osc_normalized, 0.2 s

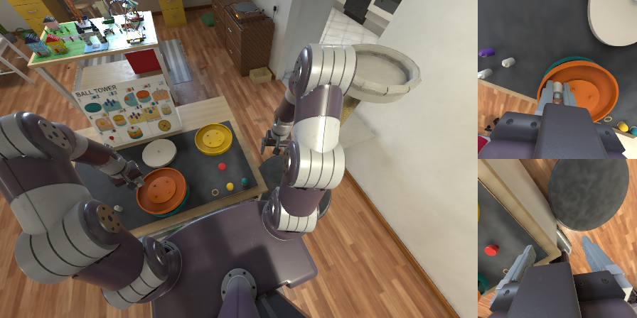R 345 -316 922, 0 0 -100, -41 -91 0, 94. L 406 279 902, 1 1 -100, 26 -97 -1, 19. Base. Camera 5 -23 1570, 48 -17 -86, -34 -94 0

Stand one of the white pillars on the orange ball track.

[0.000, -0.002, -0.001, 0.000, 0.000, 0.000, -1.00, -0.022, -0.187, 0.057, 0.003, -0.002, -0.131, 1.00, 0.000, 0.000, 0.000]
